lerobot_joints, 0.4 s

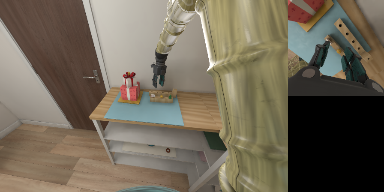R joints 147 -6 -5 91 10 -56 157, 802 -214 174, 1 2 -100, 27 -96 -1, 46. Torso joints 578. Camera 137 -13 544, 81 -11 -58, -13 -99 0
{"j1.pos": 147.1, "j2.pos": -5.7, "j3.pos": -5.4, "j4.pos": 91.5, "j5.pos": 10.3, "j6.pos": -55.7, "j7.pos": 157.0, "grip.pos": 41, "t1.pos": 578.5}

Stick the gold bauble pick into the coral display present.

{"j1.pos": 144.1, "j2.pos": -5.6, "j3.pos": -7.6, "j4.pos": 94.1, "j5.pos": 11.7, "j6.pos": -51.0, "j7.pos": 156.2, "grip.pos": 41, "t1.pos": 578.6}
